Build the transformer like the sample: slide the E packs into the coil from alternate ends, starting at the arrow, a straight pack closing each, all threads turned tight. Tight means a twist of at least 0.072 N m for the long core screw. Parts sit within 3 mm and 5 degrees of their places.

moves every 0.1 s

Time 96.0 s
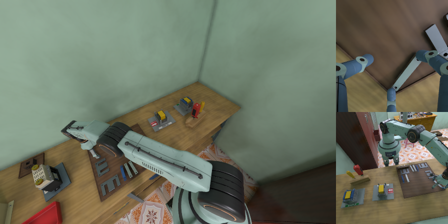C547 R378688337503600503447504415086t500457646i549525646m452526647e452596304

R501500500i484493499
R501499500
R500498501m516495499
R499497501
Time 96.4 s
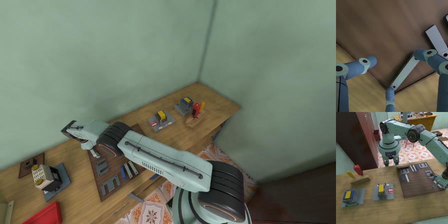C547 R378687337503600503447504415082t500461645i549522646m451523647e452596304

R500494500
R501488500
R502473501
R506459503500501501500
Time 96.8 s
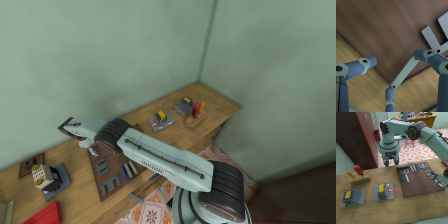C547 R379679337503600503447504415081t500461645i549522646m451522647e453590304

R518449512499502502500
R533449521498504502500
R547460530497506503500
R556473534497507504500
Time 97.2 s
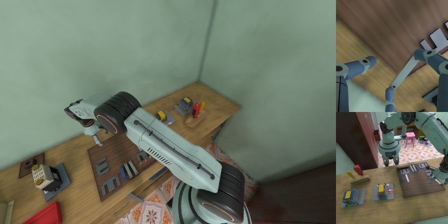C547 R395660347498600500441499419081t500461645i549522646m451522647e463565308

R560486536497507504500
R560495537497507504500
R560500537496507504500
R559500537496507504500
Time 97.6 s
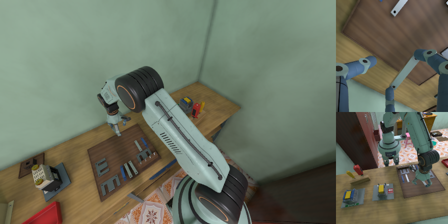C547 R420658362490599496433491426081t500461645i549522646m451522647e480549317

R560500537496507504500
R560500537497507504500
R560500536497507504500
R560500537496507503500
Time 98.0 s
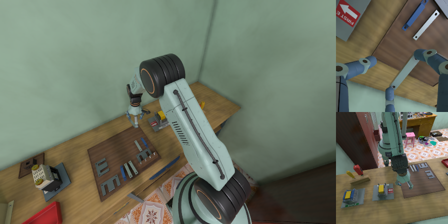C547 R446658378483598493426482435081t500461645i549522646m452522647e494544326

R560501536496506503500
R560501537496506504500
R560500536496507504500
R560500536496507503500
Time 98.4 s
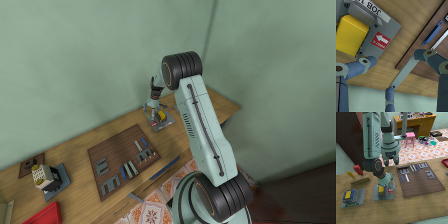C547 R472658394476596488422474444081t500461645i549522646m452522647e509545335

R560500536496507503500
R559502535495507503500
R559506535495507503500
R555512533496506503500
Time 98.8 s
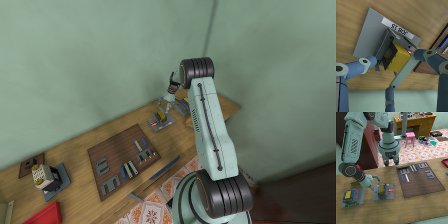C547 R497660409470594484418466454081t500461645i549522646m451522647e523553345

R542524525497504502500
R526534516498503501500
R512537507
R503533502
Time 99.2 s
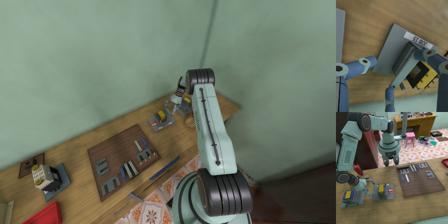C547 R507674415467593482417463458081t500461645i549522646m451522647e530566354

R497522499
R495513497
R494506497
R495504497
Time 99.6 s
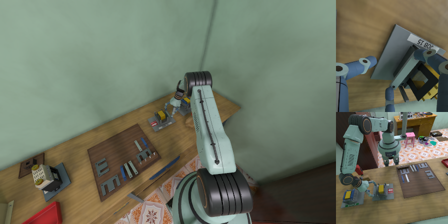C547 R505679414468593483417463458081t500461645i549522646m451522647e529570355

hold
hold
R500499500
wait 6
R500500500
hold
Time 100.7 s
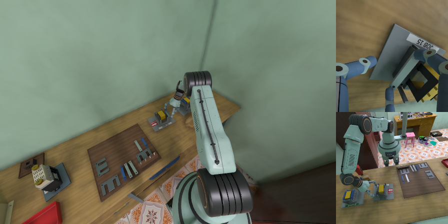C547 R504679414468593483417463458081t500461645i549522646m451522647e529570355

R499498501
R498497501
R496498499
R496499498
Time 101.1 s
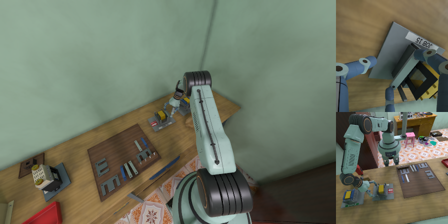C547 R503679414468593483417463458081t500461645i549522646m451522647e528569355

R496500498
R497500498
R499500497
R500500497
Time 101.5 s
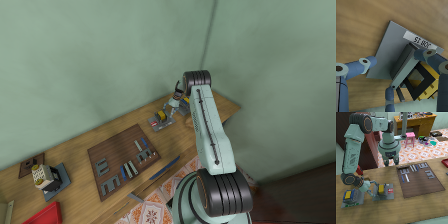C547 R502679413468593483417463458081t500461645i549522646m451522647e528569354

R498500497
R496500498500498501500
R495500499500496501500
R495500500500495500500
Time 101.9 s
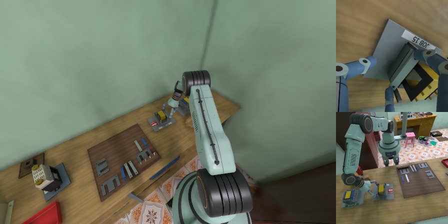C547 R501679412468593482419463455081t500461645i548522647m451521647e527569354

R495499499500496500500
R496499499
R497500499500499500500
Rt500499500i487496499m514496499
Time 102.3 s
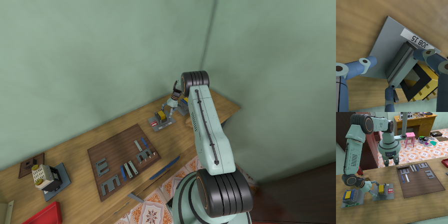C547 R499679412468593481420463452081t500461645i549521647m451521647e526569354

R500500500t500493501i491502500m508499500
R501499501t500485501i498506500m502506500
R503499501t500483501i501508500m499508500
R504498502i503506500m497506500
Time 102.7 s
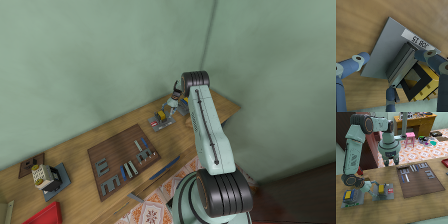C547 R500679412468593481420463452093t500446647i548525647m451525647e526569354

R504498502i503507500m498507500
R504499503501500498500t500503500i497501500m503501500
R504499503503500495500t500508500i490496500m509496500
R504500503504500493500t500503500i498499500m501499500
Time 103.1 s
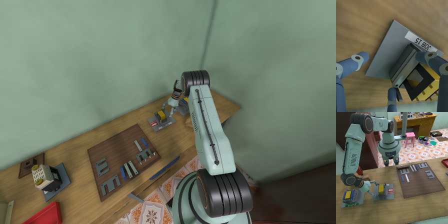C547 R502678413473595484419468451088t500448647i545526647m455526647e526569354

R504503503t500501500i498499500m501499500
R503505502m500500499
R501505501m501499500
R499503499
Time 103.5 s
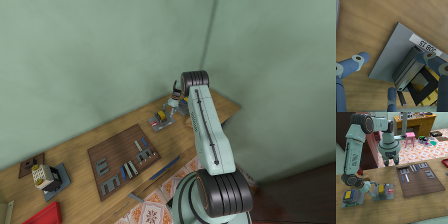C547 R503680414475596485418471451089t500448647i545526647m455526647e525569354

R497501498
R496500497
R496499497
R496499498
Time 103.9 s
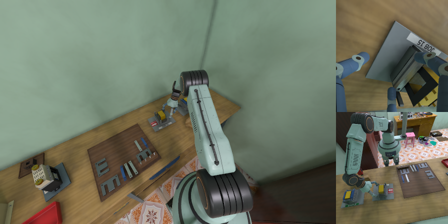C547 R501680413475596485418471451089t500448647i545526647m455526647e525568354

R497499499
hold
hold
R504496502
R507494504m500501500
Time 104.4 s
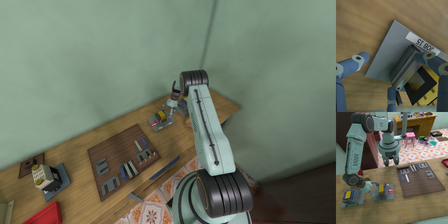C547 R501679413475596485418471451088t500448647i545526647m455525647e525568354

R507494504
R504495503t500506500i495497500m505498500
R501488501t500512500i490494500m510494500
R499478498501499500500t500512500i490494500m510494500
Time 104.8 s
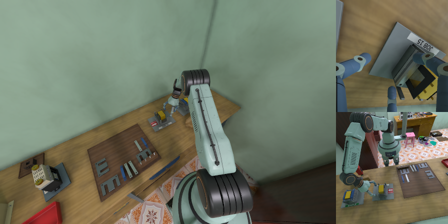C547 R503675414475596485418471451078t500453647i541524647m459524647e526566353

R494466491502497500500t500512500i490494500m510494500
R487458482502494499500t500512500i489494500m511494500
R476462467503488499500t500512500i489494500m511494500
R465472453505483500500t500502499i498499499m502499499
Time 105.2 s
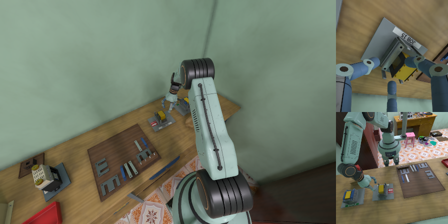C547 R498660406477596486423473442048t500469647i528516647m472516647e522551344

R460485445506480500500t500505499i494496498m507496498
R460494444506479499500t500504500i496497500m505497500
R459499444505479499500t500503499i496498499m504498499
R458500443505479499500t500506498i493496498m507496498
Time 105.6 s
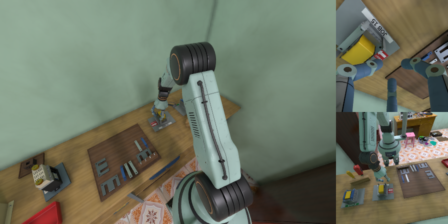C547 R480656382482598489444481419037t500473646i523513646m477513646e513537329

R460500444504480499500t500501500i499500500m501499500
R459500443504479499500t500503500i496498499m504497499
R459500444504479499500t500499502i502501502m498501502
R459500443504479499500t500501500i498499500m502499500
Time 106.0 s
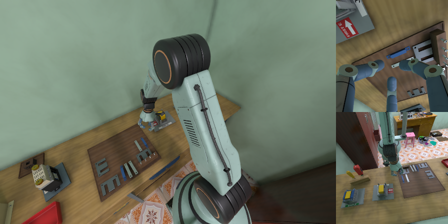C547 R463656358487599492472488405031t500476646i520512645m480511645e504530316

R459500443504479498500t500499501i502501501m498502501
R459500443504479498500
R459500443503479499500i502501501
R459500443503479499500
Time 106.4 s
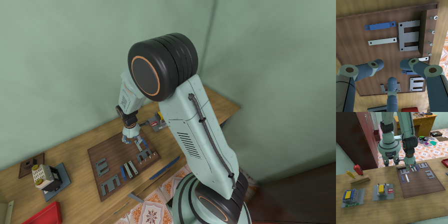C547 R446656333492600495503495400034t500475647i521512646m479513646e496528303

R460501443503480498500
R459501443502480498500
R459502444502479498500
R460506444502479497500
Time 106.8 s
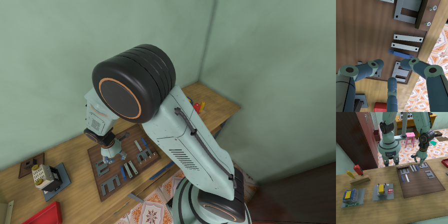C547 R429657309497600498534499406035t500475647i522513647m478513646e485530292

R464518448501481497500
R469531455501484498500
R479542471501489499500
R489547486500494500500
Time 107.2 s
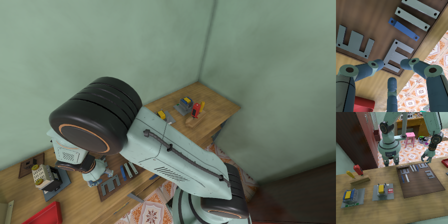C547 R416669290502600501555500416035t500475647i522513647m478513646e471541283

R496542496
R500534499
R501520500
R501509500
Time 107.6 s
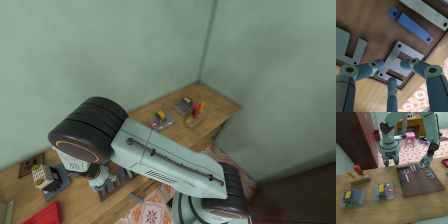C547 R415683289502600500557499418035t500475647i522513647m478513646e463550284

hold
R500500501
hold
hold
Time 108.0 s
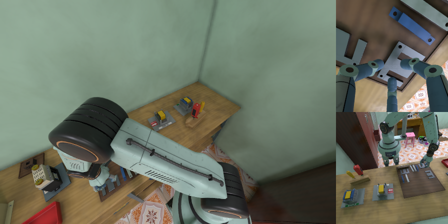C547 R415684289501600500556499417035t500475647i522513647m478513646e463550284

R500501500
R500503500
R500506500499500501500
R500508500
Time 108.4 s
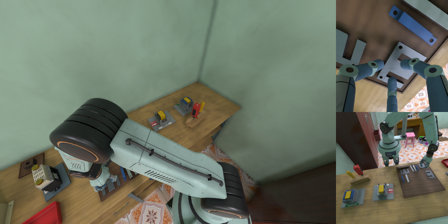C547 R415686289500600499556499417035t500475647i522513647m478513646e462551284

R501508501
R500507501t500505500i496497500m504497500
R500505500
R500503500t500505500i495497500
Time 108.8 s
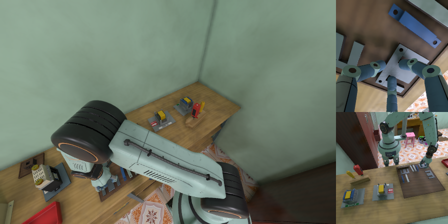C547 R415688289500600499556499417028t500479647i520511647m481511647e461553285

Rt500505500i495498500m499500500
Rt500505500i494498500m500501500
Rt500505500i494498500
Rt500500499i494497499
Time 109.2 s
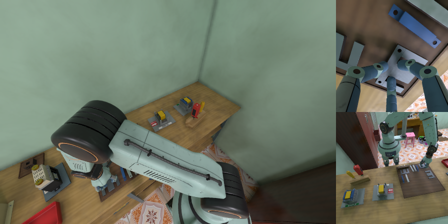C547 R415688289500600499556499417024t500484647i517510648m478511647e461553285

Rt500499500i496498499
Rt500507497i489494494m511495496
Rt500515493i480489488m520490490
Rt500520490i474486483m527486485
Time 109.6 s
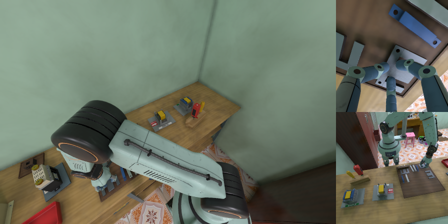C547 R415688289500600499556499417021t500486646i516506647m478511647e461553285

hold
Rt500518490
hold
R500500500
R500499500
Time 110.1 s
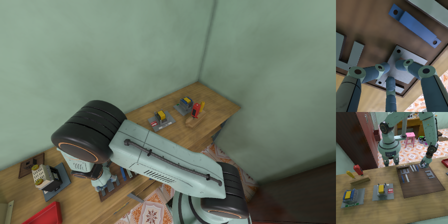C547 R415688289500600499556499417021t500487646i516506647m478510647e461553285

R500497500t500515492i477490486m524489487
R500493500t500512494i481492489m520491490
R501488500i480491488m522491489
R502473502500501500500t500513492i478489486m524490487
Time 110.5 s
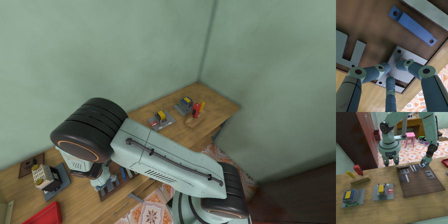C547 R415684289500600499556499417020t500488645i516507647m478509647e463551285

R504457506500503500500t500515491i475488484m526488486
R513448518500507500500t500516491i474487483m527488485
R523448532500512500500
R533459545499517500500
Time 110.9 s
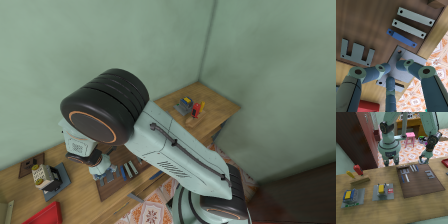C547 R422663299499600499545500411020t500488645i516508647m478509647e475537287

R539473553499520500500
R542487556499521500500
R542495557499521500500
R543499557499521500500
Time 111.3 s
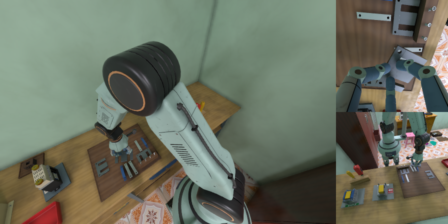C547 R440658323498600498515498401020t500488645i516508647m478509647e489530297

R543500557499522500500
R543500557499522500500
R542500556499521500500
R542500557499522500500
